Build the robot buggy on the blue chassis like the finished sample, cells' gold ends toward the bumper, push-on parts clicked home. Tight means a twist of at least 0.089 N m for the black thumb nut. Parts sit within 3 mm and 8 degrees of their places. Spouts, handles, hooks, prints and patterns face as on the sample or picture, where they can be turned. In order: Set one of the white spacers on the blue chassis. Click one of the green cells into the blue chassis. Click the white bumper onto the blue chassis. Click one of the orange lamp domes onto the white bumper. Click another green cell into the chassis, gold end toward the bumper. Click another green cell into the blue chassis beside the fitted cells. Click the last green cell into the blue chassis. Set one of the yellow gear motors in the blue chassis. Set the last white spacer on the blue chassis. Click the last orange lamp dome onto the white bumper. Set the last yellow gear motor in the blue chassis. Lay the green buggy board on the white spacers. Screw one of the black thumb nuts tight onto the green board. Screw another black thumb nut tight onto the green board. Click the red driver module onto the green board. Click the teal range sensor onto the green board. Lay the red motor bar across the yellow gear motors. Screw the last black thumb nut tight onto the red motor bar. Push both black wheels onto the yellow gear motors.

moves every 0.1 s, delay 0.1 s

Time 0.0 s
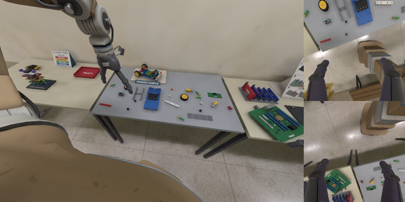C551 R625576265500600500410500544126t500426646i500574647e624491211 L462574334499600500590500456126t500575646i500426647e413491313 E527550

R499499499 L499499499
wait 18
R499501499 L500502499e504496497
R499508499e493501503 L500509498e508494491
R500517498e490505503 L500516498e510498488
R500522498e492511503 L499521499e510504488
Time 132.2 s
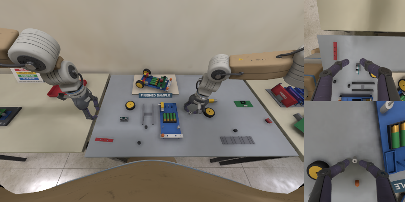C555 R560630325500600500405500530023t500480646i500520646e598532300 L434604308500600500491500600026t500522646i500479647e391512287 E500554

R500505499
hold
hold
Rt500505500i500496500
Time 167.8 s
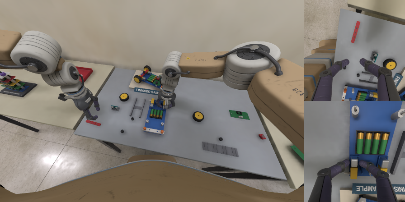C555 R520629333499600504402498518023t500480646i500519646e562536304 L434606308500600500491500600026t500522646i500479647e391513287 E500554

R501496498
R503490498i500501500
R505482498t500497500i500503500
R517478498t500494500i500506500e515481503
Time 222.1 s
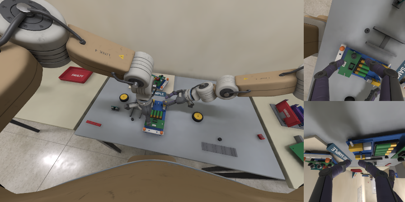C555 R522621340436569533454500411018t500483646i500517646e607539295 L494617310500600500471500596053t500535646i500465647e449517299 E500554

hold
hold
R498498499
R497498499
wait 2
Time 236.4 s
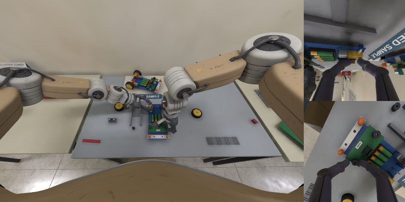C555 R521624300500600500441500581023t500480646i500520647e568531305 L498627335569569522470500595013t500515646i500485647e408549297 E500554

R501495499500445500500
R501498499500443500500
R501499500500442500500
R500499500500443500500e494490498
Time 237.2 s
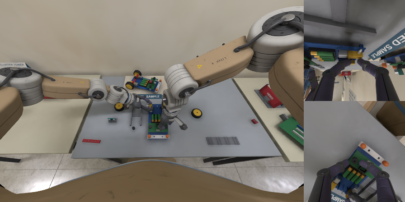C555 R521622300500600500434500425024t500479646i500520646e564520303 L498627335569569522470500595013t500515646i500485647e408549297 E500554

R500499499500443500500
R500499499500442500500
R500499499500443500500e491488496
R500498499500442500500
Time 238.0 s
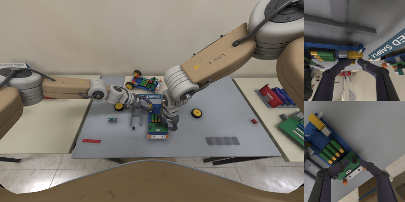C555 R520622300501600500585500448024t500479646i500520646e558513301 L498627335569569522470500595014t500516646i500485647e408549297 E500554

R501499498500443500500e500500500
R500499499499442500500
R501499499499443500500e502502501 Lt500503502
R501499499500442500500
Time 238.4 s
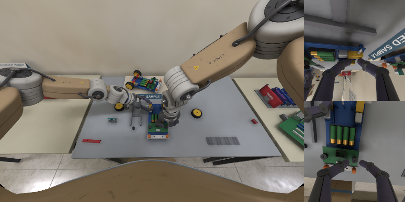C555 R520622300501600500598499521024t500479646i500520646e558512301 L498628335569569522470500595014t500516646i500485647e408549297 E500554

R501499499500443500500e502502501
R501499499500442500500
R501499499500443500500
R501499499500446500500
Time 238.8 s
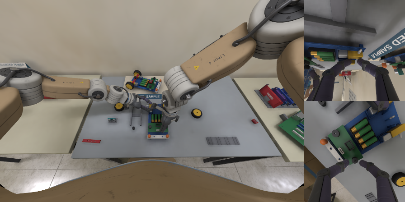C555 R521622300501600500548499588024t500479646i500520646e558512301 L498627335569569522470500595013t500515646i500485647e408549297 E500554

R501499498499466500500
R501499498499488500500
hold
hold
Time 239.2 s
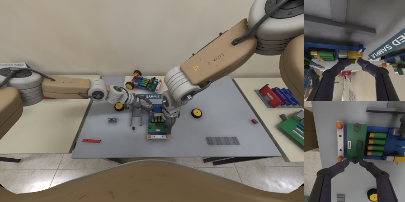C555 R521622300501600500497500600024t500479646i500520646e556510300 L498627335569569522470500595013t500515646i500485647e408549297 E500554

R501501500501503501500
R501504501501505501500 Lt500504501
R501506500500506500500
R500506499500507500500t500504500i500495500
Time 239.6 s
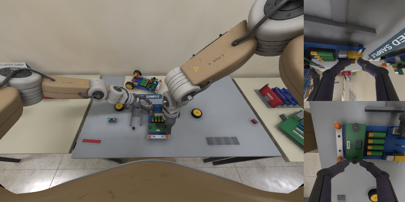C555 R521623300500600500501500600024t500479646i500520646e557511300 L498627335569569522470500595013t500515646i500485647e408549297 E500554

R500503499500506500500
Rt500504500
R501499499500502500500t500504500i500495500 Lt500503501
R501499499500503501500t500504500i500495500
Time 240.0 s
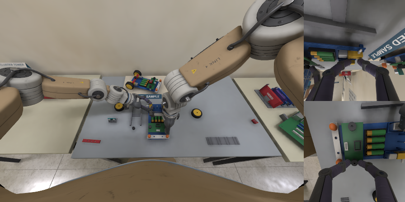C555 R521625300500600500509500600017t500483646i500516647e556513300 L498627335569569522470500595013t500515646i500485647e408549297 E500554

R500500499500504501500t500499500i500499500
R500500499500507500500t500505498i500491496
R500500499500525500500t500511495i500482492e507510504
R500499499500545500500t500516493i500477489
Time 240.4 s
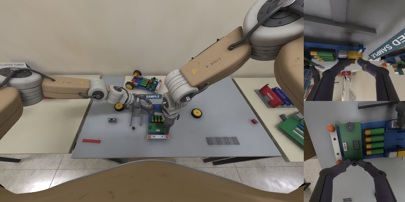C555 R521625300500600500516500599014t500484646i500515647e557513301 L498627335569569522470500595013t500515646i500485647e408549297 E500554

R500499499500553500500
R500499499500555500500
R500499499500556500500
R500499500500555500500
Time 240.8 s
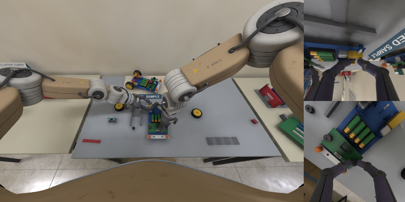C555 R520626300500600500579500561011t500486645i500513646e561519303 L498627335569569522470500595013t500515646i500485647e408549297 E500554

R500499500501555500500
R500499500501556500500
R500499500500555500500
R501499501500555500500
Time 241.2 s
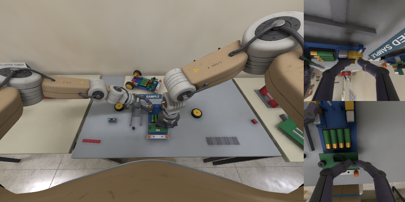C555 R520626300500600500598500481011t500486645i500513646e564524304 L498627335569569522470500595014t500516646i500485647e408549297 E500554

R501499500500555500500
R501499500500555500500e504507501
R501499500500555500500e502503501 Lt500502502
R501498500501556500500
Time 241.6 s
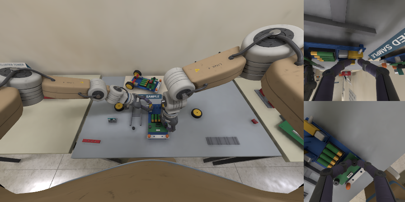C555 R521625301500600500543500410010t500486645i500513646e566528305 L498627335569569522470499595014t500516646i500485647e408548297 E500554

R501499500501556500500
R501499499500556500500 Lt500502501
R501498499500556501500e501504501
R501499499500556501500e501495500
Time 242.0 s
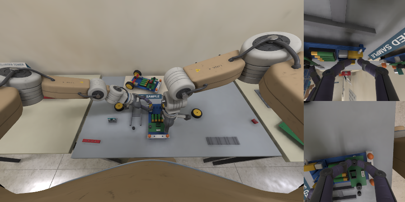C555 R521625301500600500460500408011t500486645i500513646e568532305 L498627335569569522470499595013t500516647i500485647e408549297 E500554

R501499499500555500500
R501498499500556500500e500500500
R501499498500556500500e498497500
R501499498500555500500
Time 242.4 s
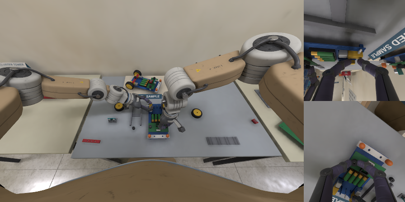C555 R521625301500600501409500459011t500486645i500513646e568532305 L498627335569569522470499595013t500515646i500485647e408549297 E500554

R501498498500555501500e500500501 Lt500502500
R501498498500555501500e499498501
R500499498499556500500
R500499498499551500500t500511496i500483493
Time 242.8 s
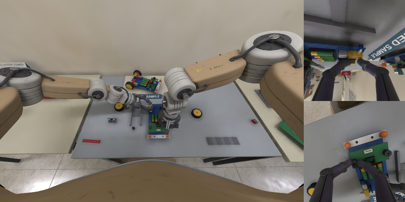C555 R521625300500600501413500550011t500486645i500513646e568532305 L498627335569569522470500595013t500516646i500485647e408548297 E500554

R501498498500533500500t500504499i500494498
Rt500499500i500501500
Rt500497500i500503500 Lt500502501
R500498498500500500500t500495500i500503500
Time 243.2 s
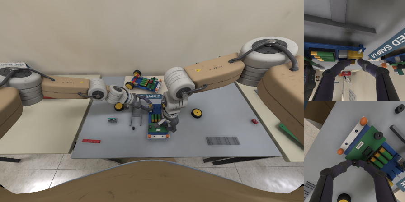C555 R521625300500600500439500579014t500485645i500516647e568534305 L498627335569569522470500595014t500516646i500485647e408549297 E500554

hold
R501499499t500499500i500501499
hold
Rt500501500i500501500
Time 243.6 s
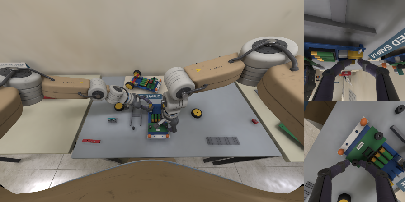C555 R521625300500600500439500579020t500482645i500518646e568534305 L498627335569569522470500595014t500516646i500485647e408549297 E500554

Rt500499500i500501500
R500497500500499500500
R500495500500494500500t500498500i500501500e499494500
R500493499501485500500e498485499 Lt500501502
R501492499500467500500t500499501e496479499
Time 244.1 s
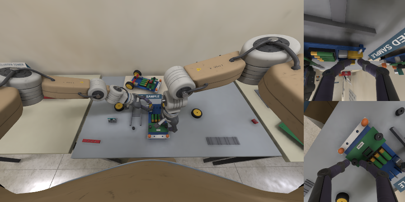C555 R521624300500600500434500575022t500480645i500519646e568533305 L498628335569569522470500595014t500516646i500485647e408549297 E500554

R501493499500451500500e497481499
R501495499500444500500i500501500e498486499
R501497500500443500500e500492500
R501499500500443500500 Lt500502500
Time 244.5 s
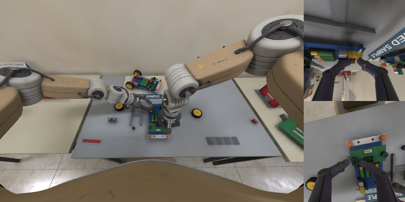C555 R521622300500600501401500511023t500480646i500520646e567525304 L498627335569569522470499595013t500515647i500485647e408549297 E500554

R501499499500443500500t500499500
R500499499500443500500
R500499500500442500500e492489497
R500499499500443500500
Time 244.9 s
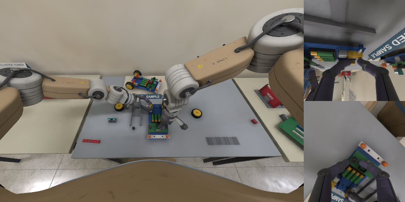C555 R521622301500600500428500431025t500479646i500520646e565522304 L498628335569569522470499595013t500515646i500485647e408549297 E500554

R500498499500443500500
R500498499501442500500
R500499499501442500500e492489497
R500499499500442500500
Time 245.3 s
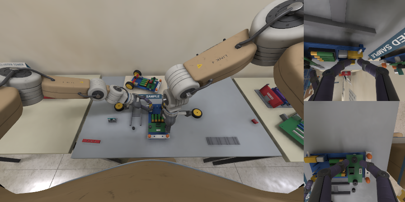C555 R521622300500600500507500400025t500479646i500520646e563517303 L498627335569569522470499595013t500515646i500485647e408549297 E500554

R500499499500443500500
R500499499500443500500
R501499499500443500500
R501499499501443500500e498498499
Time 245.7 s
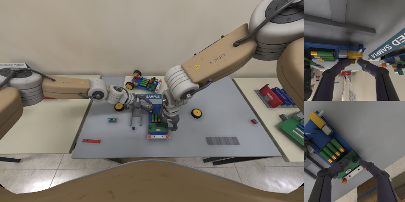C555 R520622301500600500580500440025t500479646i500520646e559513301 L498628335569569522470500595013t500515646i500485647e408549297 E500554

R501499498501442500500
R501499499500442500500e502502501
R500498499500442500500
R501499499500443500500e500500500
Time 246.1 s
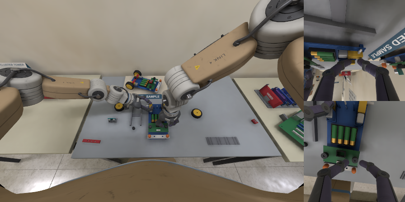C555 R520622300500600500594500535025t500479646i500520646e558512301 L498628335569569522470500595013t500515646i500485647e408549297 E500554

R501499498500444500500e502503501
R501499499500444500500e502502501
R501499499501443500500e500500500
R501499499500442500500
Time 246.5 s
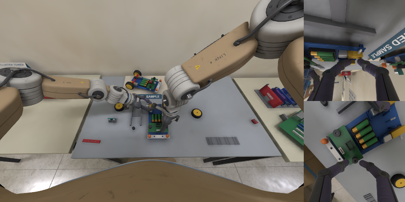C555 R520622300500600500544500590025t500479646i500520646e559512301 L498627335569569522470500595013t500515646i500485647e408549297 E500554

R501499499500447500500
R501498499500467500500
R501499498500487500500
hold
